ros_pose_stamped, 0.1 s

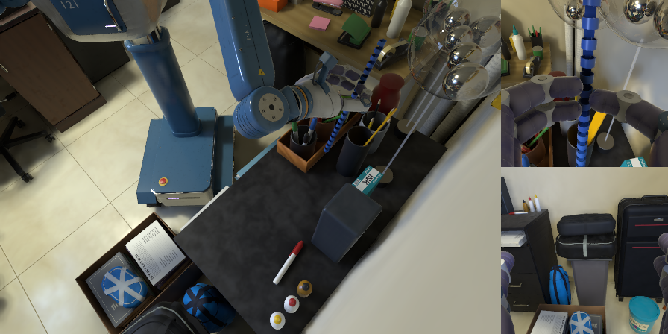R 548 -525 178, 63 77 -6, 77 -64 -1, 126, tips 0 -75 146, 12 74 147, -12 74 147. L 498 641 400, -51 81 -29, 85 53 1, 5, tips 0 13 130, 12 -10 130, -12 -9 131. Camera 921 461 831, -50 -6 -87, 0 100 -7
right_pose: {position: {x: 0.5477, y: -0.5245, z: 0.1776}, orientation: {x: -0.659, y: -0.308, z: -0.619, w: 0.295}}
right_gripper: {position: 0.1261}
right_thumb: {thumb_x: 0.0000, thumb_y: -0.0749, thumb_z: 0.1456}
right_index: {index_x: 0.0115, index_y: 0.0736, index_z: 0.1467}
right_middle: {middle_x: -0.0115, middle_y: 0.0736, middle_z: 0.1467}
left_pose: {position: {x: 0.4982, y: 0.6407, z: 0.4002}, orientation: {x: -0.385, y: -0.703, z: -0.291, w: 0.522}}
left_gripper: {position: 0.0050}
left_thumb: {thumb_x: 0.0000, thumb_y: 0.0126, thumb_z: 0.1298}
left_index: {index_x: 0.0115, index_y: -0.0095, index_z: 0.1303}
left_middle: {middle_x: -0.0115, middle_y: -0.0095, middle_z: 0.1306}

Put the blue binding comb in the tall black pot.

right_pose: {position: {x: 0.5476, y: -0.5244, z: 0.1775}, orientation: {x: -0.659, y: -0.308, z: -0.619, w: 0.295}}
left_pose: {position: {x: 0.4849, y: 0.6537, z: 0.3999}, orientation: {x: -0.361, y: -0.657, z: -0.312, w: 0.584}}
left_gripper: {position: 0.0000}
left_thumb: {thumb_x: 0.0000, thumb_y: 0.0059, thumb_z: 0.1257}
left_index: {index_x: 0.0115, index_y: -0.0060, index_z: 0.1282}
left_middle: {middle_x: -0.0115, middle_y: -0.0047, middle_z: 0.1274}
